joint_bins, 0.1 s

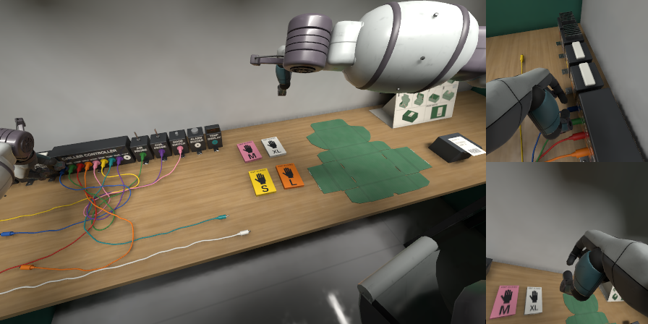R joints 128 76 -102 130 -142 88 -91, 662 -421 368, 29 -19 -94, 77 -53 35, 6, tips 24 40 133, 26 78 136, 9 54 93. L joints 86 36 -64 55 47 -72 114, 970 405 61, 34 -37 -86, -10 -93 36, 6, tips 22 -40 133, 26 -77 136, 9 -56 81. Torso joints 490. Base. Head -27 47. Camera 181 -36 655, 61 -31 -73, -45 -89 0

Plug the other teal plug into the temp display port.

128 128 128 128 128 128 128 12 128 128 128 128 128 128 128 128 128 127 138 129 148 129 121 133 14 128 128 128 128 128 128 128 128 129 127 128 128 128 128 128
